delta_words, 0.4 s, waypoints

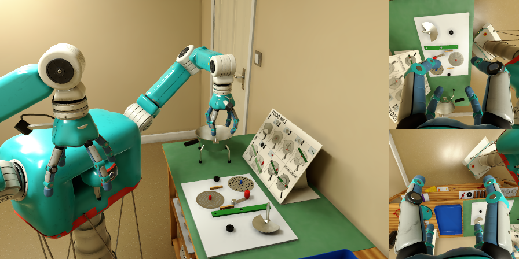R -223 334 516, 0 100 0, 58 0 82, 126, tips 0 -73 123, 72 0 123, 0 72 123, -72 0 123. L 92 438 959, 1 100 -1, -58 0 -82, 76, tips 0 49 124, 41 0 124, 0 -41 124, -41 0 124. Base. Camera 830, 0 42 91, 100 0 0

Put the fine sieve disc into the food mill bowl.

R left 1 L left 11 down 118 away 37 tipaway 0 close 27t500482500i487500500m500513500r513500500
